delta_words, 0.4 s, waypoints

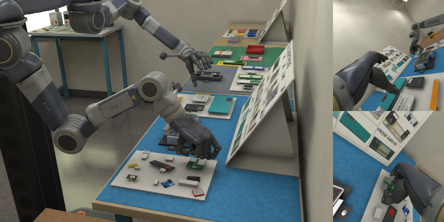R 65 505 811, 0 100 0, 93 0 -37, 30, tips 16 16 107, 16 78 107, 6 44 75, -10 40 66, -21 39 60. L 107 411 1250, 22 64 -74, -19 77 61, 96, tips 15 12 123, 21 -106 124, 4 -106 125, -13 -107 122, -28 -104 102. Base. Camera 528, -2 40 91, 100 4 0

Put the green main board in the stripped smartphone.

R right 1 down 13 near 1 open 1t499501500i500500500m500500500r500500500l501500500 L right 0 ccw 1 B500500500
